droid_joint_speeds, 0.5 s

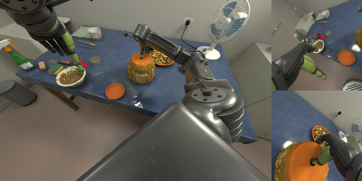R joints 53 58 -42 99 34 -107 84, 506 -448 940, 0 -1 -100, 42 -91 1, 59, tips 15 10 124, 24 83 125, 6 85 126, -10 40 66, -22 39 60. L joints 119 12 -84 102 83 -96 89, 422 -43 1149, 0 0 -100, -100 0 0, 96, tips 15 12 123, 21 -106 124, 4 -106 125, -13 -107 122, -28 -104 102. Torso joints 396. Camera 80 -47 1353, 45 -34 -82, -60 -80 0

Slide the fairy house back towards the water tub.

[-0.01, 0.00, 0.00, 0.02, 0.00, -0.01, 0.02, 0.58, 0.006, 0.071, -0.020, -0.004, -0.045, -0.007, -0.002, -0.043, -0.010, 0.000, 0.000, -0.010, 0.002, 0.000, -0.010, 0.00, 0.00, 0.00, 0.00, 0.00, 0.00, 0.00, 0.00, 0.000, 0.000, 0.000, 0.000, 0.000, 0.000, 0.000, 0.000, 0.000, 0.000, 0.000, 0.000, 0.000, 0.000, 0.000, 0.000]
